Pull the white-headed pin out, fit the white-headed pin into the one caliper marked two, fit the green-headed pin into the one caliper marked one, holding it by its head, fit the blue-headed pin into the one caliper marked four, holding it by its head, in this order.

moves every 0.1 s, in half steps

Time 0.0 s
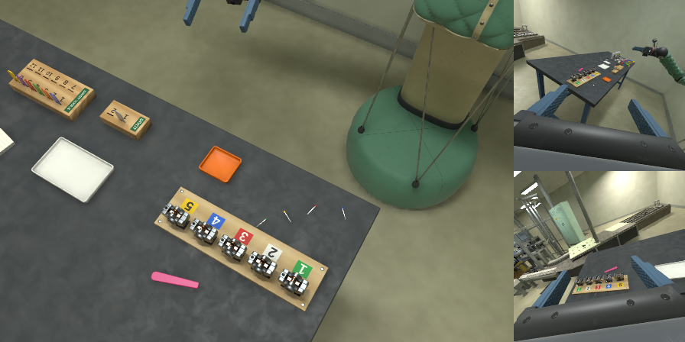C562 R473670422471515406406514531110e465704590 L637681349402520507506495600110e762762394

R501498502500500500490 L501498502
R502498500
R505502497502500500481
R511512482507500498500
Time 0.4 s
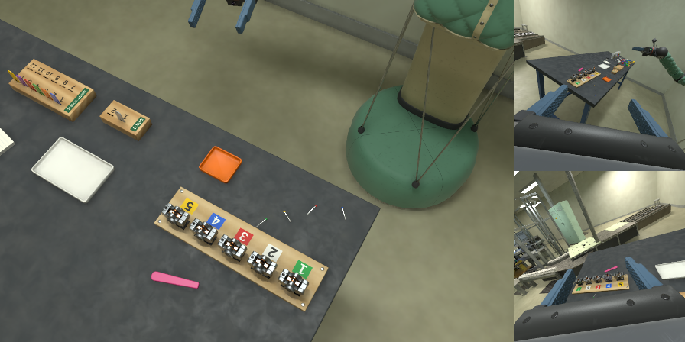C562 R474670421471516406406514531091e465704589 L637681349402520507506495600110e762762394

R519524466511502497490 L504498501
R529542443516502494500
R537554427522502493490
R542560418527502492500
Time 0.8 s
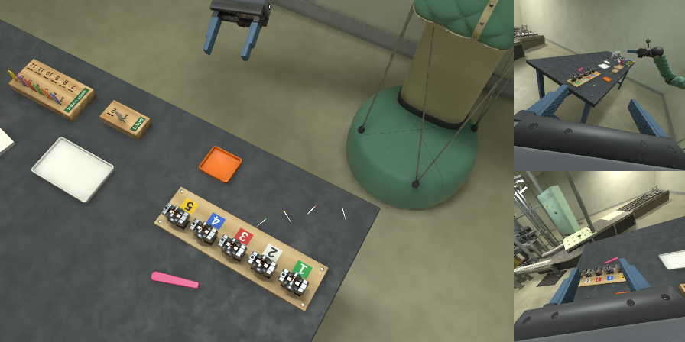C562 R479680409471529409407514535071e462716571 L637681349402520507506495600110e762762394

R547564415529504491490e490564345
R546562417527504490500e499554349 L503496503
R546562417527502490490e506542357
R544562416527502492500e511532360
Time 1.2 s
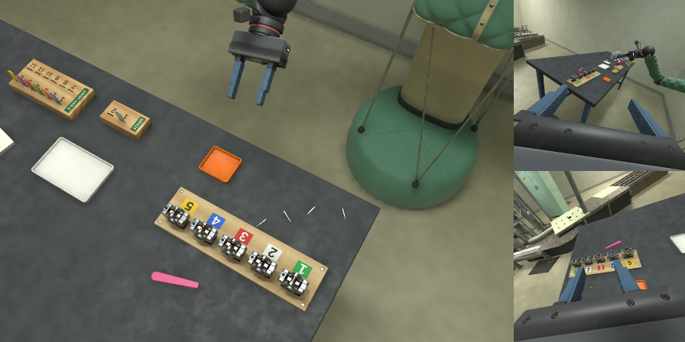C562 R488694391471548417409512539051e461726542 L637681349402520507506495600110e762762394

R544564416529504491491
R544564418527504490500
R544564416527504490490
R544564418527504492500
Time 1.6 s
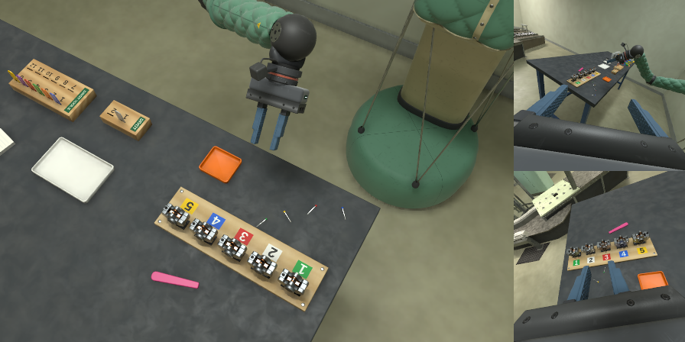C562 R497707373473565429411510544032e465730516 L638681349402520507506495600110e762762394

R544562418529502491490
R543562420529502491500e540514382
R544562418527504490490
R541560420527504492500
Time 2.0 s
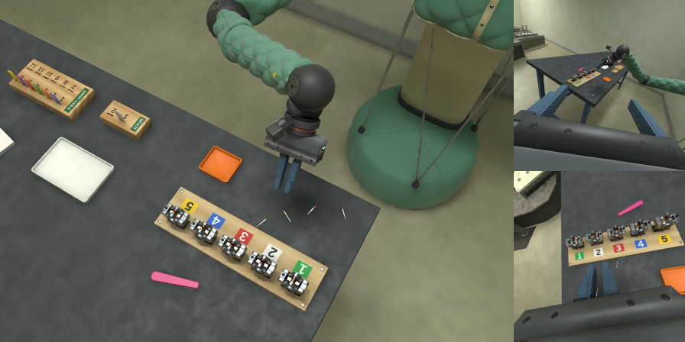C562 R507721355476580445412506547012e473732492 L638681349402520507506495600110e762762394

R541560420527502492500
R543560420527502490500
R541560422525504490500
R534558424523504491500
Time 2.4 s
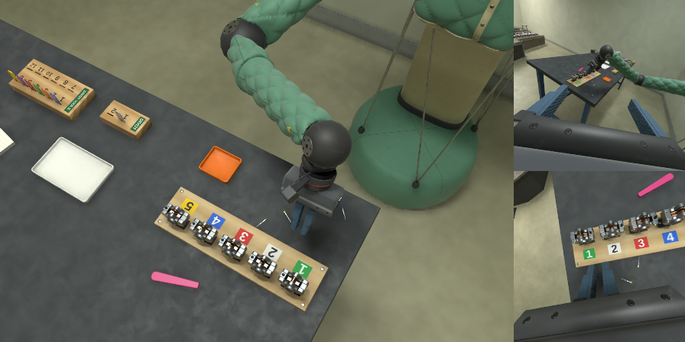C562 R515734338480590462413502550012e483731471 L638681349402520507506495600110e763762394

R524552430518502494500
R511542447513502497500
R501528463507500498500
R495514480
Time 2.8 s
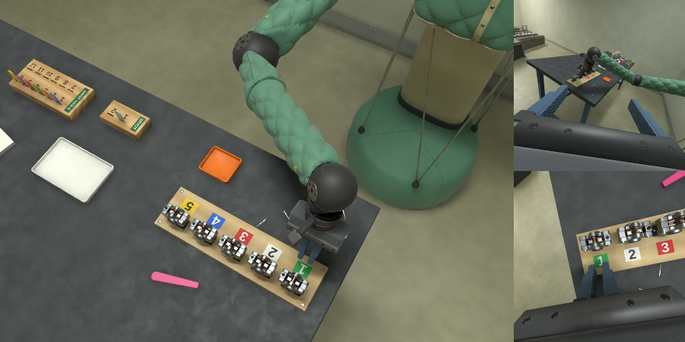C562 R518742328482594470414500551012e491730459 L638681349402520507506495600110e762762394

R494504492
R496500499
hold
L500498502
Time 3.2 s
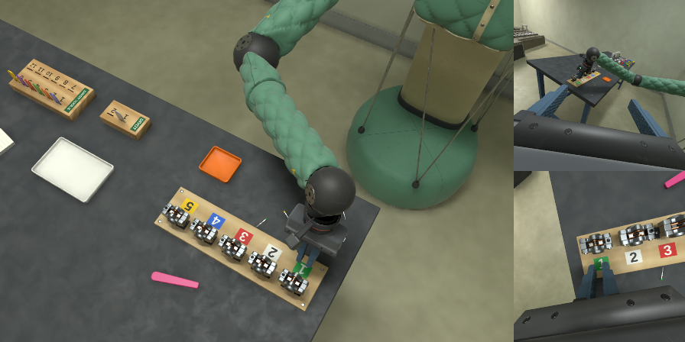C562 R517743327482594470414500550012e492730459 L638681349402520507506495600110e763762394

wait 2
R501496502
R501496504
R501492504
hold
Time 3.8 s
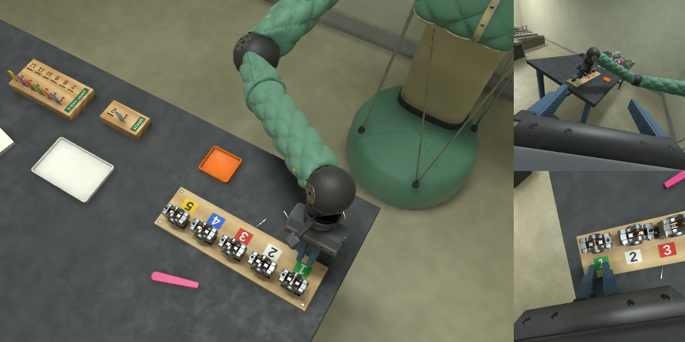C562 R517743327482594470414500550012e491730459 L638681349402520507506495600110e762762394

R501494504
hold
hold
R498498501
R496498499
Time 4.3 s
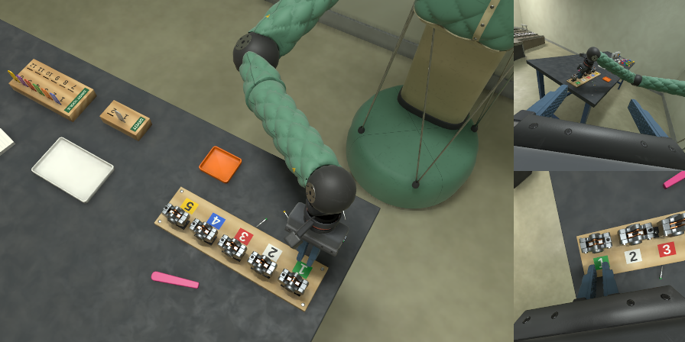C562 R517743327482594470414500550012e491730459 L638681349402520507506495600110e762762394

R492500492
R489504487500502500500
R487506484e517502482
R489504487e517502482
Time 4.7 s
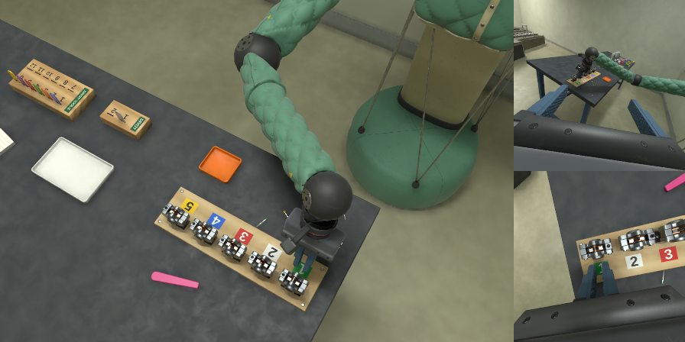C562 R515744324482594470414500551012e493730457 L638681349402520507506495600110e763762394

R492502492
R495500497
R498498500
hold
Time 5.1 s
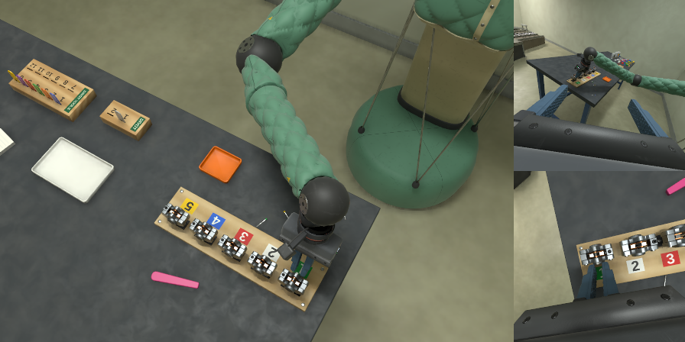C562 R514745323482594470414500551012e493730456 L638681349402520507506495600110e762762394

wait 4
R497498503
hold
hold
hold
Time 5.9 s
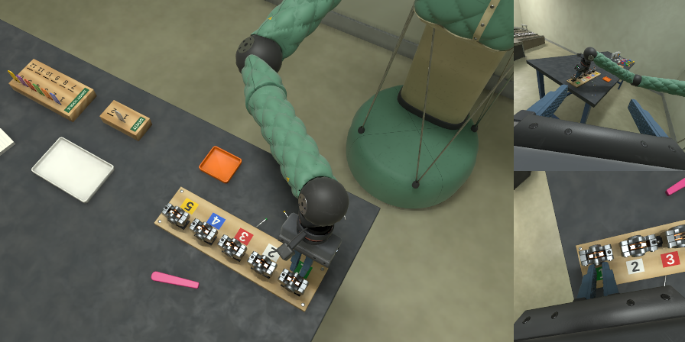C562 R514745323482594470414500551012e493730457 L638681349402520507506495600110e762762394

R500496502500500500488
hold
hold
hold
hold
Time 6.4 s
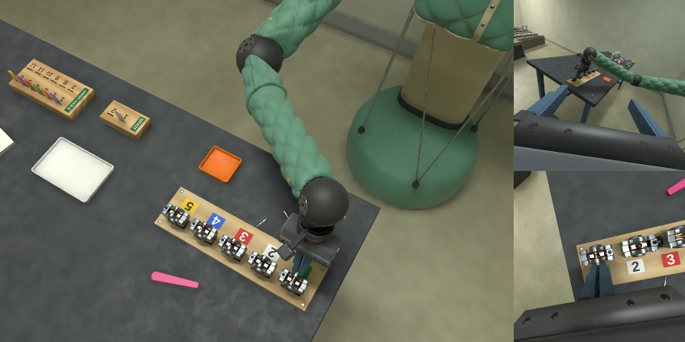C562 R514745322482594470414500551004e493730456 L638681349402520507506495600110e762762394

hold
R501496504
R500496506
R503496511
R506496516
R511496521
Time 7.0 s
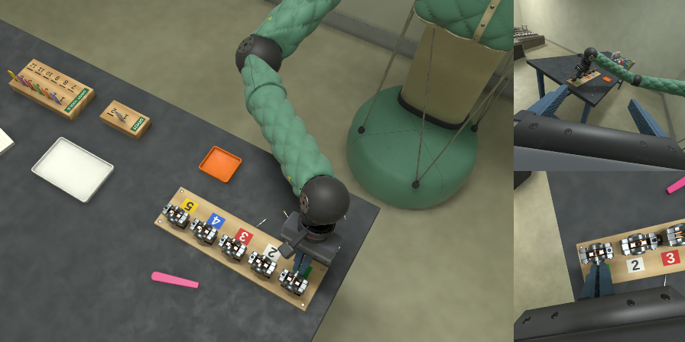C562 R514745323482594470414500551004e493730457 L638682349402520507506495600110e762762394

R512496524
R511496523
R510496519
R505498512
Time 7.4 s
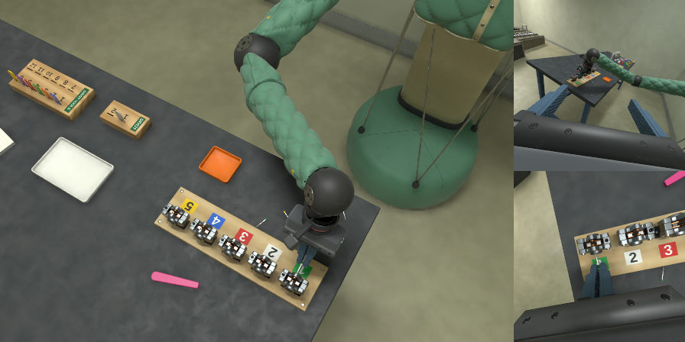C562 R517745327482594470414500551004e492732460 L638681349402520507506495600110e762762394

R502498507
R501498504
hold
hold
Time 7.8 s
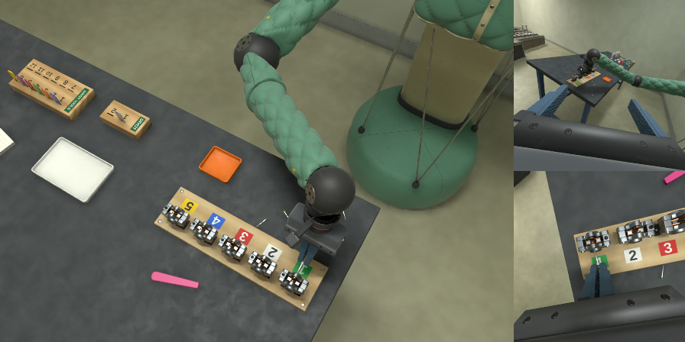C562 R517745328482594470414500551004e492732460 L638681349402520507506495600110e762762394

R501496504
R502496507
R507496514
R508498518
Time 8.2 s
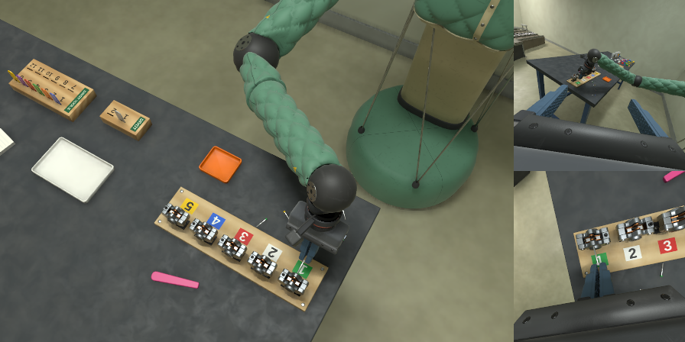C562 R518745329482594470414500551004e491732460 L638681349402520507506495600110e762762394

R501498519
R491496520
R468496527
R447498536500502500500
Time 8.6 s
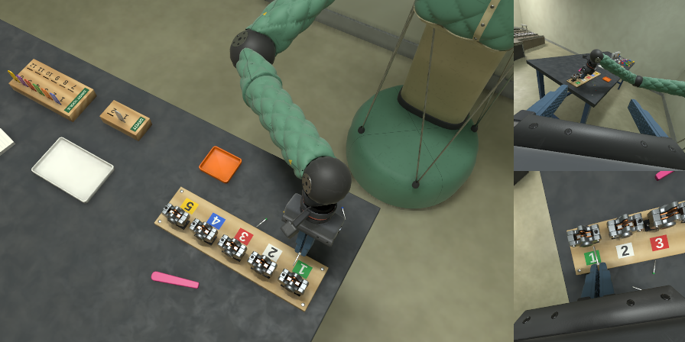C562 R514745334482594470414500551004e489733464 L638681349402519507506495600110e762762394

R434498539
R436496533500502498500
R451494523
R470496511
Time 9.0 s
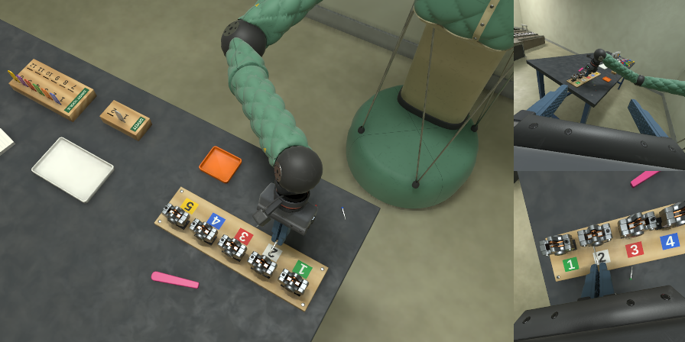C562 R503745339482594471415500552004e483732472 L638681349402520507506495600110e763762394

hold
hold
hold
R499496504
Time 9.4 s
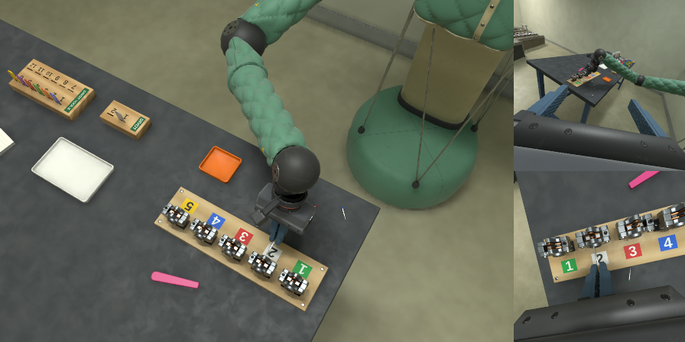C562 R502745339482594471415500552004e483732472 L638682349402519507506495600110e762762394

hold
R498496501
R496496499
R497496497
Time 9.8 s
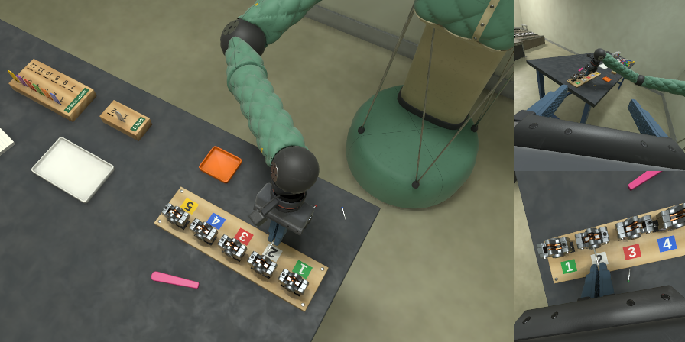C562 R501745339482594471415500552004e483732472 L638681349402520507506495600110e762762394

R497498497
R497498497
R497496497
R498496500
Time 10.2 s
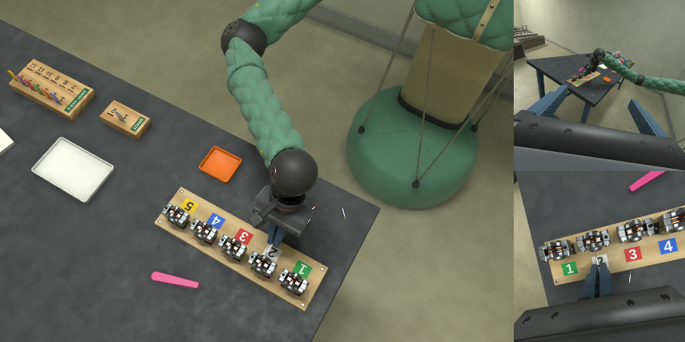C562 R501745338482594471415500552004e483732471 L638681349402520507506495600110e762762394

hold
hold
R498498501
R495498497
R493496494
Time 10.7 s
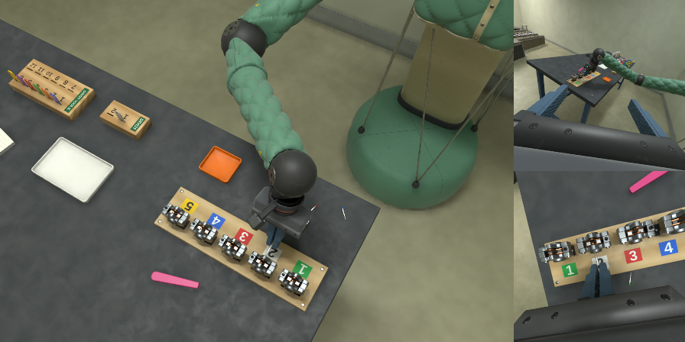C562 R500745337482594471415500552004e483731471 L638681349402520507506495600110e762762394

R494496492
R494496492
R494496492
R494496492
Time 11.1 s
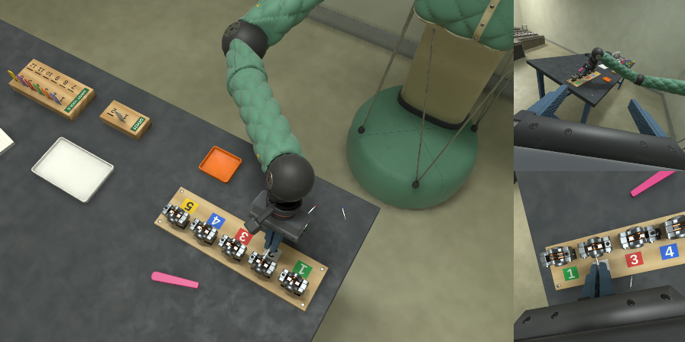C562 R499745335482594471415500552004e484731469 L638681349402520507506495600110e762762394

R494496492
R492496492
R492496492
R492496492
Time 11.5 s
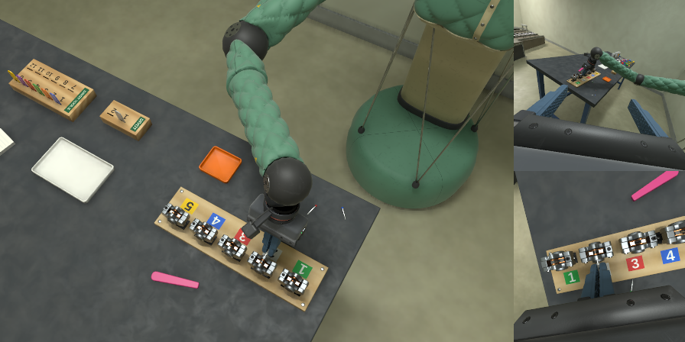C562 R498745333483594471415500552004e484730468 L638681349402520507506495600110e762762394

R493496494
R495496497
R496496499
hold
hold
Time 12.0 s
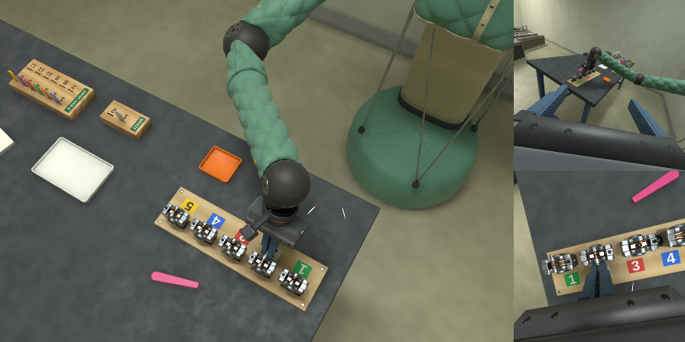C562 R497745332482594471415500552004e485729467 L638681349402520507506495600110e762762394

R500498502500500500500
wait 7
R500496502500500500510
R500496502500500500509
hold
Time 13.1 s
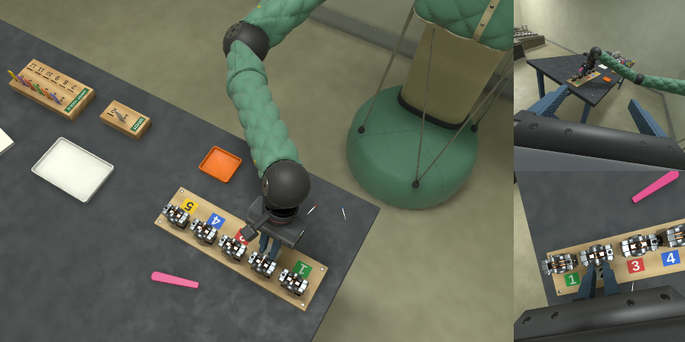C562 R497745332482594471415500552014e485729467 L638681349402520507506495600110e762762394

hold
R501496504
R500496506
R502496509
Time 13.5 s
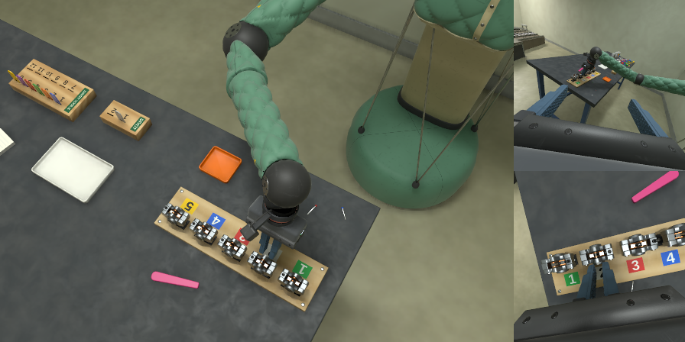C562 R498745332482594471415500552013e485729467 L638681349402520507506495600110e762762394

R508494518498502501500
R515494531
R515498539503504497500
R510504542508508494500
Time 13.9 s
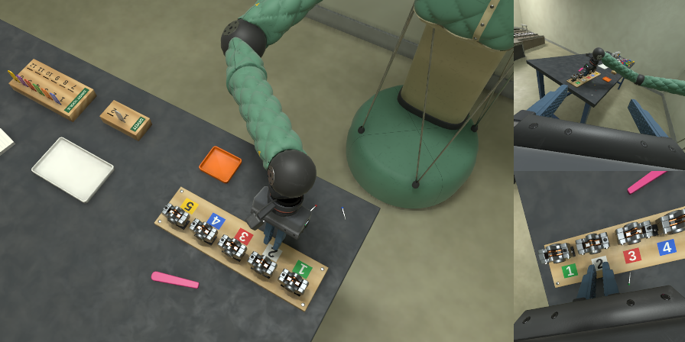C562 R500744338482594472416500554013e483731471 L638681349402520507506495600110e762762394

R503510546513516489500
R497516551516522486500
R493520558519526482500
R492522562521526481500e490498514
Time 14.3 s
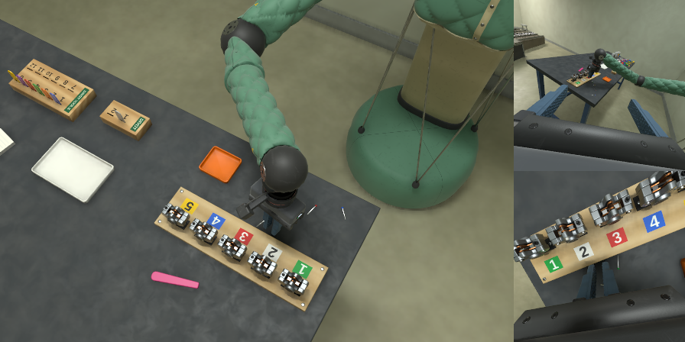C562 R500749349489598486426502567013e483734474 L638682349402520507506495600110e762762394

R495522559521526483500e479478517
R494518554519524484500e477472519
R497518543514518487500e484482514
R495518530509512490500e487486509
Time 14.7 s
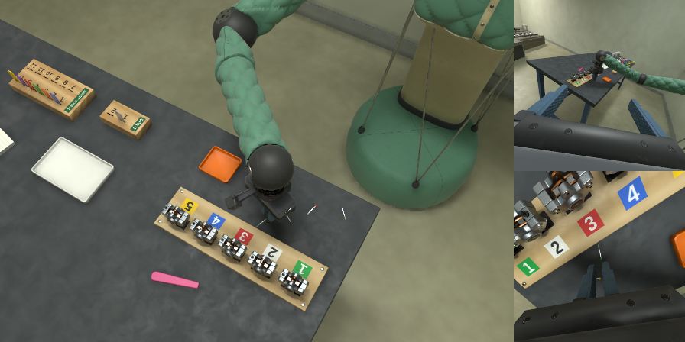C562 R499753358498600498437500577013e478730479 L638681349402520507506495600110e762762394

R498516516505508495500e494488500
R498508508e495484497
Re498486493
hold
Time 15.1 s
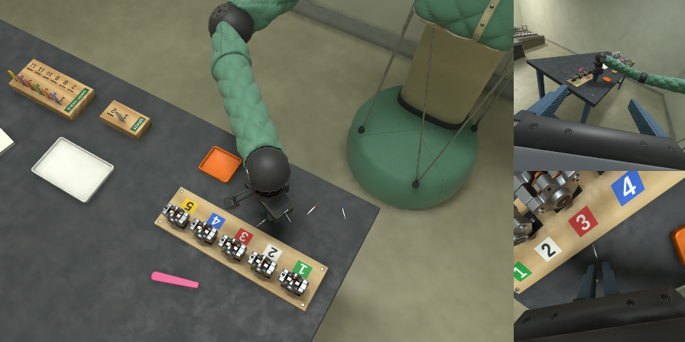C562 R498755359499600500439499579013e475727481 L638682349402520507506495600110e762762394

hold
hold
R501500502500498498500
R501506502500496498500
R500514502500494498500
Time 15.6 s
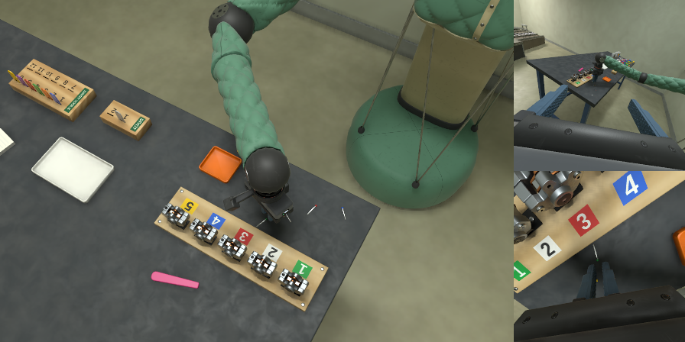C562 R498757359500600500437500578013e475727481 L638681349402520507506495600110e762762394

R500518502
R500516502498498500500
R500510502
hold
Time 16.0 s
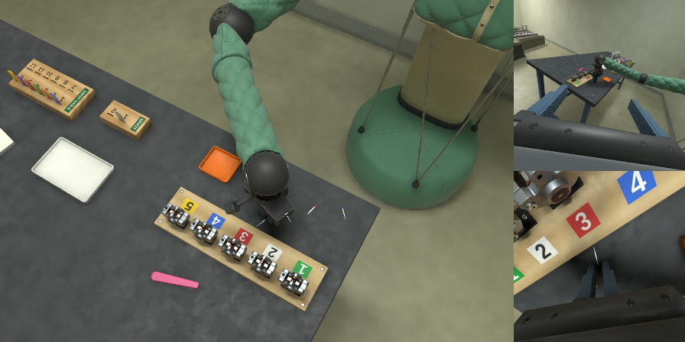C562 R498760359500600500436500577013e476728482 L638681349402520507506495600110e762762394

hold
hold
R500498502500500500487
hold
hold
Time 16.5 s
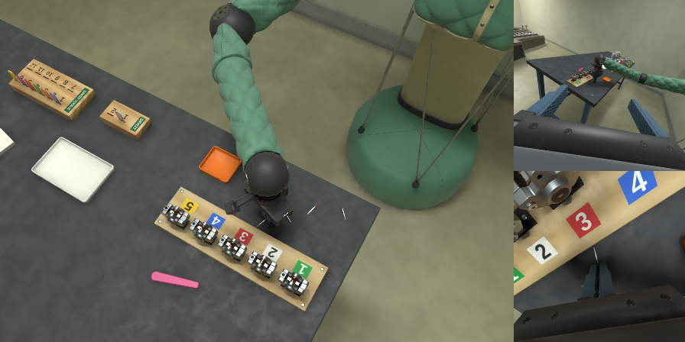C562 R498760359500600500436500577004e476728482 L638681349402520507506495600110e762762394

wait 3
R500490502
R501482502
R501466502
R502452500e494464484
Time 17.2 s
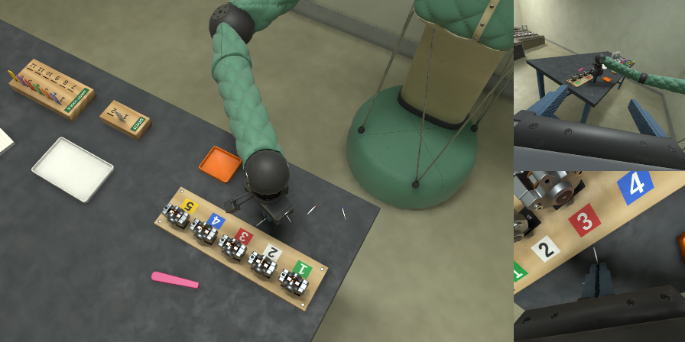C562 R498757359500600500436500577004e475727481 L638681349402520507506495600110e762762394

R506450493500496500500e491448479
R514458485500492500500e500456469
R529474468500486500500e516476454
R541482453498482501500
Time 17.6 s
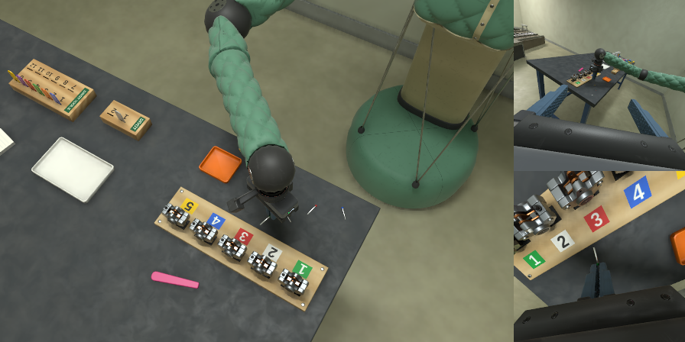C562 R502749355500600500432500573004e475719476 L638681349402520507506495600110e763762394

R553484439498476501500
R558480434498474501500
R558480434497474503500
R553482439495476503500
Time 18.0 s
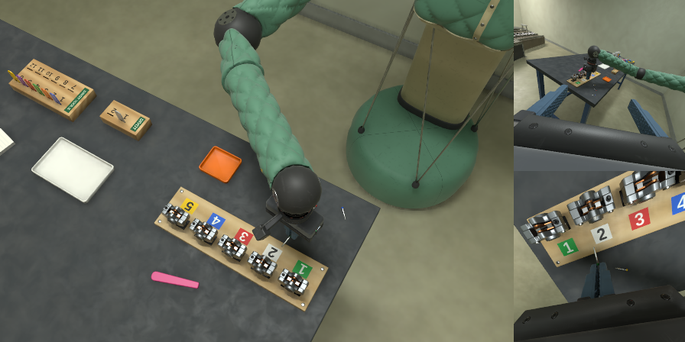C562 R513746342499600499420500560004e482715463 L638682349402520507506495600110e762762394

R541484446496478501500
R525488459498484500500
R510494469
R500494477498496501500 L499496504
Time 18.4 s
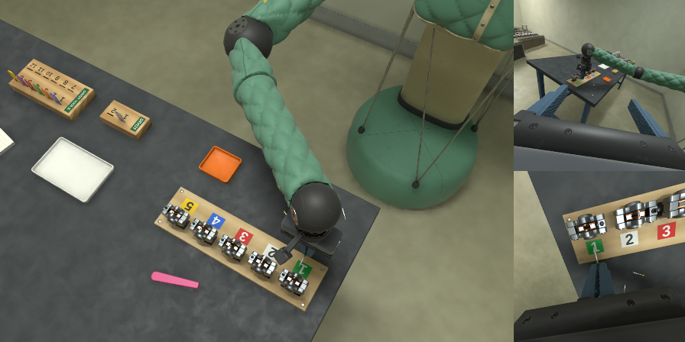C562 R519744332499600498414500551004e488713454 L638681349402520507506495600110e762762394

R493496488
R495496495
hold
hold
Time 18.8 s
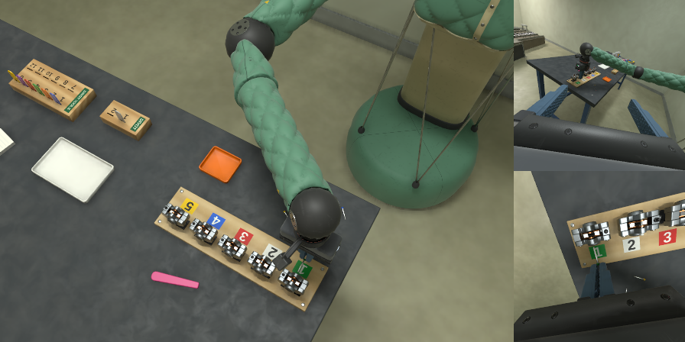C562 R518744330498600497413500550004e489712453 L638681349402520507506495600110e763762394

R500496502
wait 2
R500498502
R498498500
R497496497
R497496495
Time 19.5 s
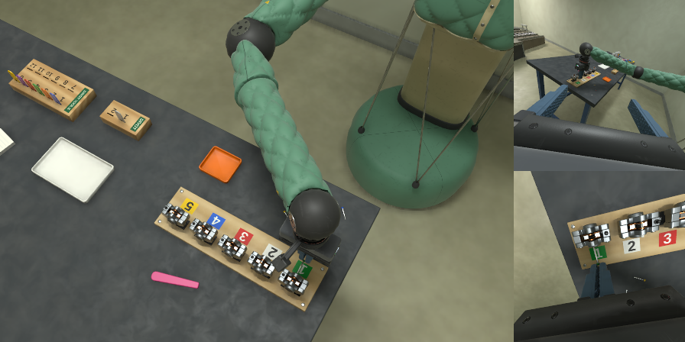C562 R518744329498600497413500550004e489712452 L638681349402520507506495600110e763762394

R497496497
R499498498
hold
R500498502
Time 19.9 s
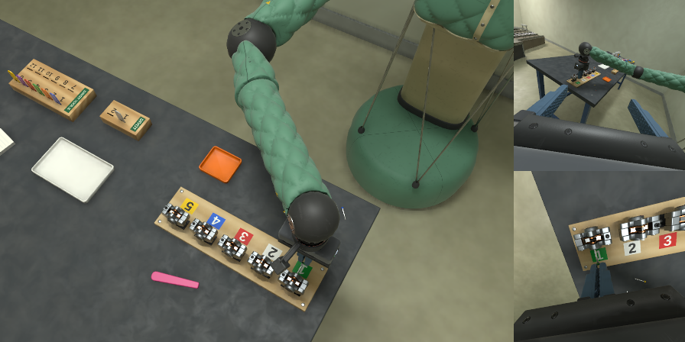C562 R517744328498600497413500550004e490711452 L638681349402520507506495600110e762762394

hold
hold
R498496501
R497496497
R495496495
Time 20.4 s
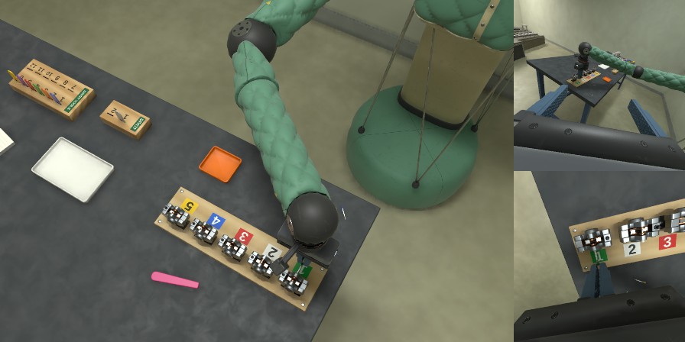C562 R517744327498600497413500550004e490711451 L638681349402520507506495600110e763762394

R494496492
R494496492500500500500
R493496494
R493498494
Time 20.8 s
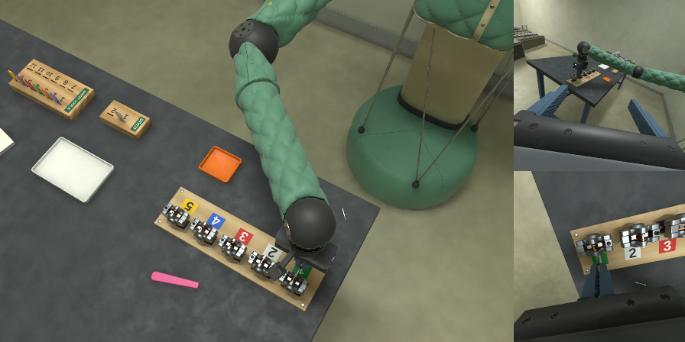C562 R516744325498600497413500550004e491710450 L638681349402520507506495600110e763762394

R494498492
R494496492
R492496492
R492498492
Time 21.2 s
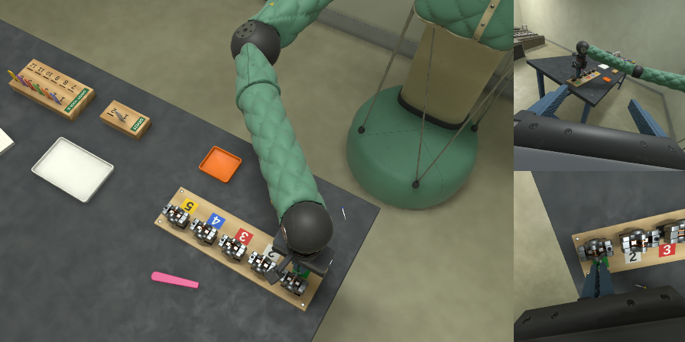C562 R514744323498600497413500550004e492710448 L638681349402520507506495600110e763762394

R494498492
hold
hold
hold
R499496504
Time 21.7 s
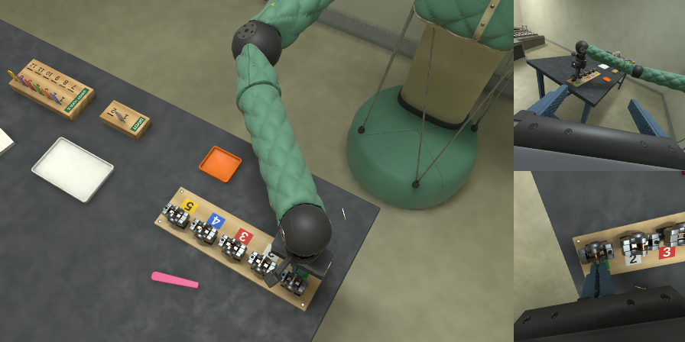C562 R514744323498600497413500550004e493709447 L638681349402520507506495600110e762762394

hold
hold
hold
R500496502500500500510
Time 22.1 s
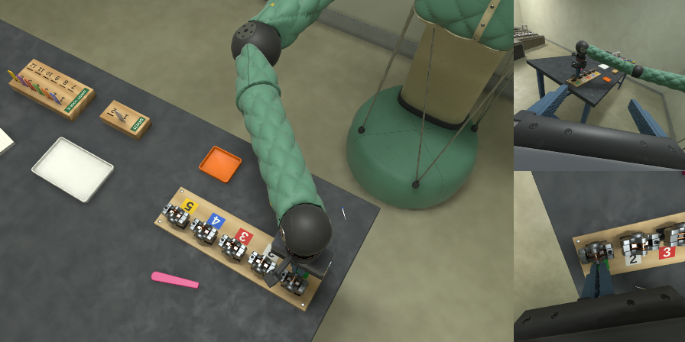C562 R514744323498600497413500550004e493709448 L638681349402520507506495600110e763762394

R500496502500500500509
hold
R501498504
hold
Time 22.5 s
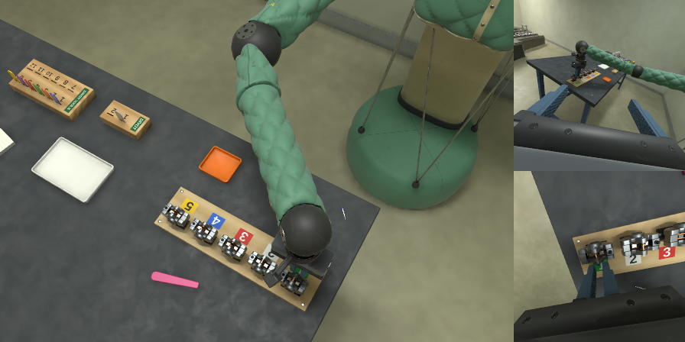C562 R514744323498600497413500550013e493709448 L638681349402520507506495600110e763762394

R502496507
R507494514
R514494526
R522494536500498500500
